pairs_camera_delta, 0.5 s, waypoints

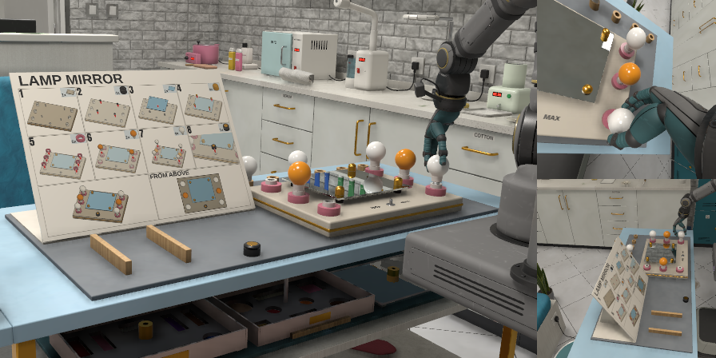R 346 -32 1386, 0 98 -20, -10 20 97, 47, tips 13 9 105, 20 69 105, 6 70 105. Base. Camera 1234, 4 -97 -24

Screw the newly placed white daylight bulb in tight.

position x=-2 y=+0 z=-2 rotation rx=+2.4 ry=-71.4 rz=-18.4 grip=+1 thumb thumb_x=+0 thumb_y=+0 thumb_z=+0 index index_x=+0 index_y=+0 index_z=+0 middle middle_x=+0 middle_y=+0 middle_z=+0 | base forward=+0 left=+0 turn_left=+0.0
